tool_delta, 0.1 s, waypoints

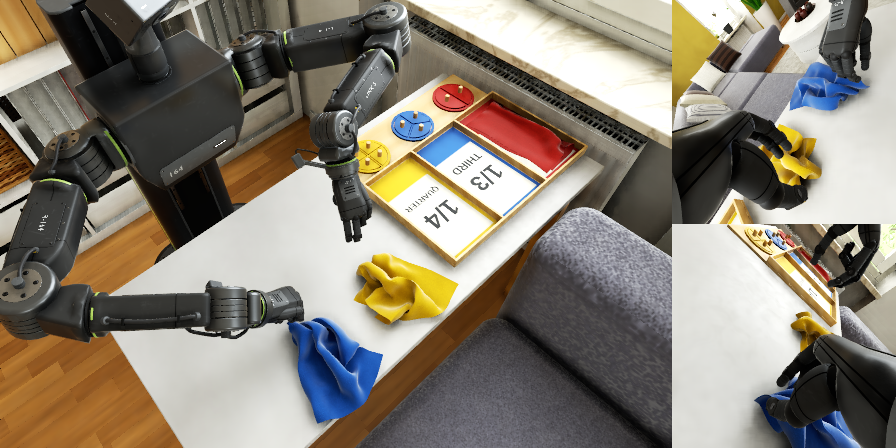R -141 871 405, 0 100 0, 79 0 61, 7, tips 13 25 104, 13 53 105, 6 37 62, -8 34 55, -18 33 50. L -15 794 559, 0 100 0, -31 0 95, 39, tips 12 -13 105, 20 -65 105, 6 -65 105, -8 -33 55, -18 -33 50. Base. Camera 926, -4 81 58, 100 5 0

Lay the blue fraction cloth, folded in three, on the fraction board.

R499505520500500483503t500498500i500502500m500500500r500500500l500500500 L500500500500500499501t500501499i501500501m500500499r500500499l500500500 B500500499
